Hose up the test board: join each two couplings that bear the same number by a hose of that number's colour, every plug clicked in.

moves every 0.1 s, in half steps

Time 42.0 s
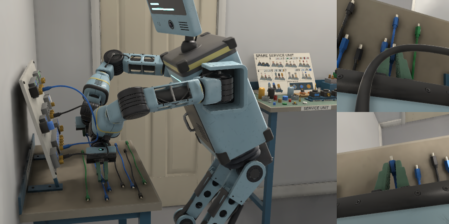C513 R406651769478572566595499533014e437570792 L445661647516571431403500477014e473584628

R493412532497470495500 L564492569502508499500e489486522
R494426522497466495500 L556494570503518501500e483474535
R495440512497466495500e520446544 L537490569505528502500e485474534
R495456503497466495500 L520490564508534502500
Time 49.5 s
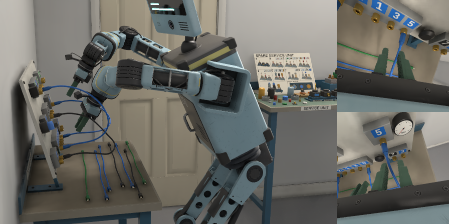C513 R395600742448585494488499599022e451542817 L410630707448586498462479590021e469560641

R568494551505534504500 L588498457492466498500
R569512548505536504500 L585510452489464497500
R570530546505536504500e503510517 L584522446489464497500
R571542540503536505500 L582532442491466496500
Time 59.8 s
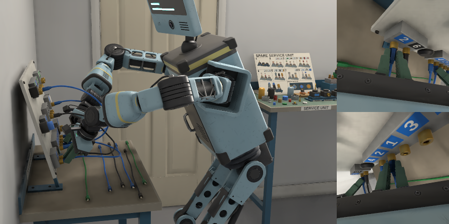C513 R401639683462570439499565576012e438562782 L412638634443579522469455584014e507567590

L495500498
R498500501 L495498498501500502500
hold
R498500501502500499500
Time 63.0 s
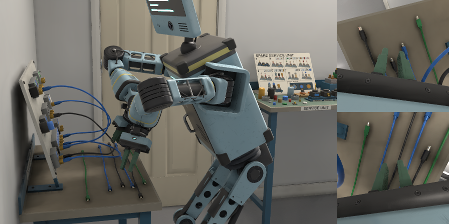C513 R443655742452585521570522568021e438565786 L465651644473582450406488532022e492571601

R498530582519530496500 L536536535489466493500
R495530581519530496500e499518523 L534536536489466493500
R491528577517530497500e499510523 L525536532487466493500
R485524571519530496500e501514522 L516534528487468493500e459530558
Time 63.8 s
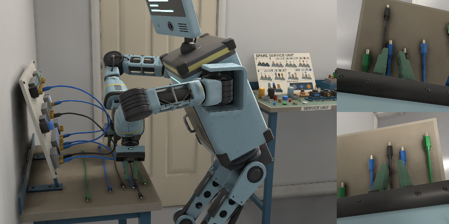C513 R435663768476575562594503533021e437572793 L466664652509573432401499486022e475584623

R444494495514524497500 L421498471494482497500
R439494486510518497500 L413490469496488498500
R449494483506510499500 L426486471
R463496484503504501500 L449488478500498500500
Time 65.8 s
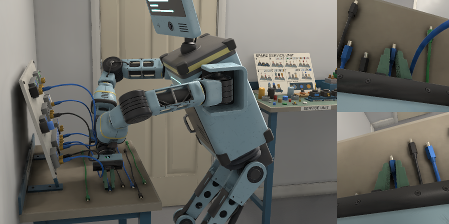C513 R422669768483571569597500524014e437578788 L450668641516571431402500478014e474586624

R497502499
R500500500 L501500502
R509488504494494501500 L515494506503508501500
R521472509489486501500e504474544 L530484513505518502500
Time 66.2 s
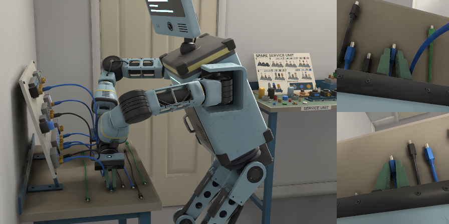C513 R423667769481572566596501527014e437577789 L452667642512572431402500483014e475586623

R540458514488478502500e508472562 L548474516507526501500
R553454516484472504500e512470567 L559468519507532501500
R560458512484470504500e513466559 L560462517507534501500
R558462501484472504500e512466541 L551454513510534501500
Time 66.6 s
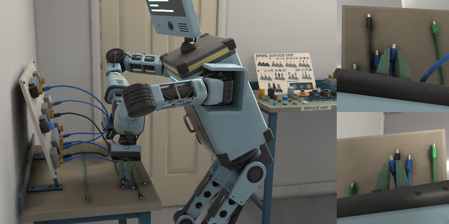C513 R434658771466579552589508546014e439570803 L463659646495576435400499507014e478579617

R554468478483472503500 L532448505510536501500
R548470455481470504500 L509438500510536501500
R538474430484470504500 L488428495509536500500
R530478412484470504500 L472420491507536501500e545426458
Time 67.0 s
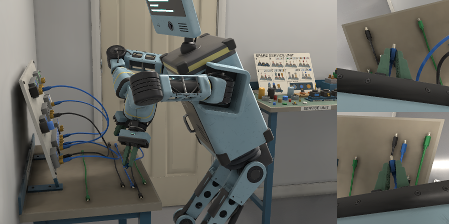C513 R444651759454583532576518563014e439566802 L464645646477580445406497534014e485567609

R523482402481470504500 L460422490508534502500
R516484402481468504500 L458428494508534502500
R510486407481468504500e497492454 L458438499508532502500
R505488412480468505500e498490464 L457446501508530502500
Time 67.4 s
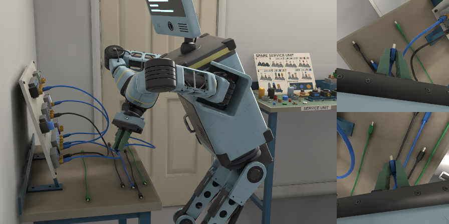C513 R447648739447584509559530575014e438565791 L455630645463583457417492556014e496556601

R500490419480468505500 L458454503508530502500
R498490423481468504500 L460458507508530502500
R492490424481468504500 L458462508505528502500
R486490427480468505500 L456462507505528502500e524486489
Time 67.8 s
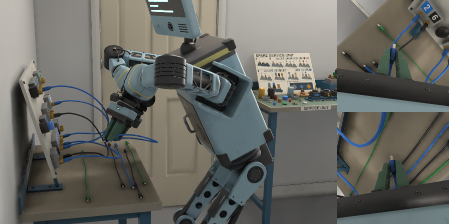C513 R446646721445582483538542582014e438564787 L446621646455584471432488572014e503552596

R477486430480468505500 L451462507508530502500e525488488
R465480435481468504500 L447460507510532501500
R448472437481468504500 L441456506508534502500
R433466442481468504500e508482542 L435454507508534502500
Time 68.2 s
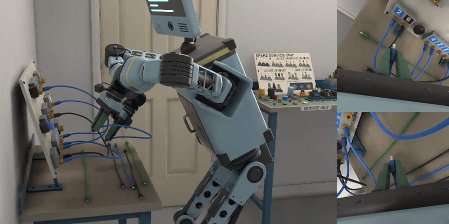C513 R438641707450576459517555582014e438563792 L434612647449585488451483586014e508551594

R420464449484472504500e507480537 L431458507508532502500
R409466453486476503500e506484527 L428466506508530502500
R406482452488482502500e502490503 L426482507505524502500
R409490453490488503500 L426492507504518502500
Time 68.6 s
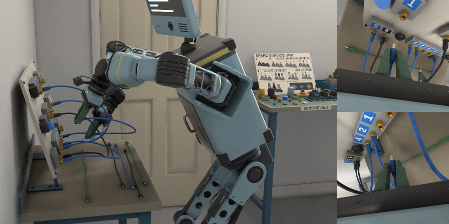C513 R418635696456570444502563577014e439560796 L418606649447585503469478593014e505551595

R427498461494492501500 L440500508
R452508472 L462510506501504502500
R478506485 L481506504
R494502497
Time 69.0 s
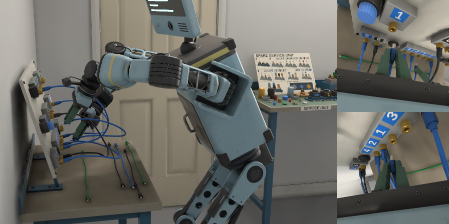C513 R409636691457569441500565576014e439560791 L410607650447584506473477593014e500552599

hold
hold
hold
hold
R492504509 L495498487501500497500
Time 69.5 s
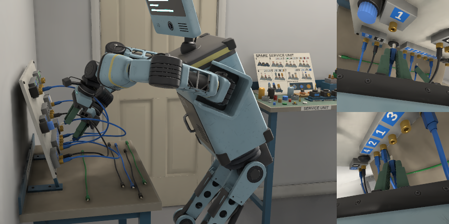C513 R409636691457569441500565576014e439560791 L410607649447584506473477593014e500552598

R482506517500498500500 L486496476
R477508513 L479500480
R476506502 L476504490500502500500
R479506496 L476506495
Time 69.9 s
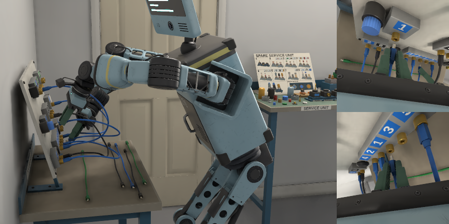C513 R404637693458569441500565576014e439561792 L406607646448585506473477593014e499554599

R481506495 L479504496
R479504496 L479504496
R477504497501502502500e499498487 L475504493499498503500
R476504498e499498487 L475504493e490496510
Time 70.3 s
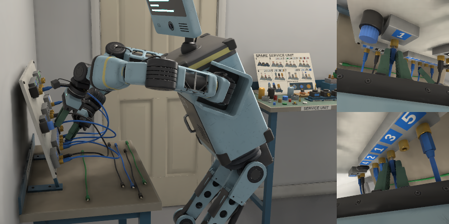C513 R401638692457569441500565576014e438561790 L402608645448585506473477593014e496555601

R470506496499502503500e499504489 L473506492
R468508495 L469508490
R465510495 L466512489
R462512494500504504500 L464514488499498507500
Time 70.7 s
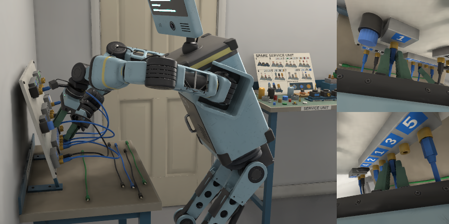C513 R399639692458569441499565576014e438561788 L401609645449586506473477593014e495555602

R465514495 L465516490
R465516495 L464518488
hold
R464518493 L462520489
R467518494 L465520490
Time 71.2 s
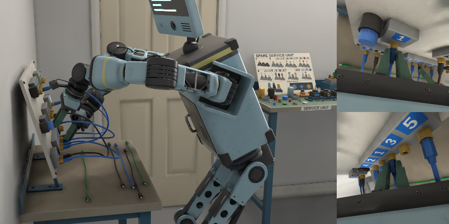C513 R399639692458568440499565576014e438561788 L401609645448585506473477593014e494555602

R476512495 L474514491500500504500
R487508498501502502500 L485508494499500503500
R495504498 L494504497
R500502500502502499500 L497500499500500500500
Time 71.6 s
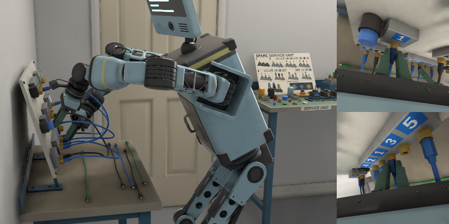C513 R399639692457568441499565576014e438562789 L401609645448585506473477593014e495555601

L499500498
R500500500500500500500
hold
hold
R500500500500500500510 L499500498499500503510
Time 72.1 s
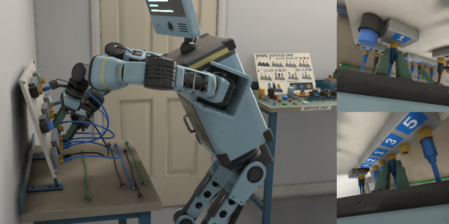C513 R399639692457569441499565576014e438561789 L401609645448585506473477593014e496555601

R500500500500500500508 L499500498499500503508
L500500500500500500500
hold
R509494508 L510492501
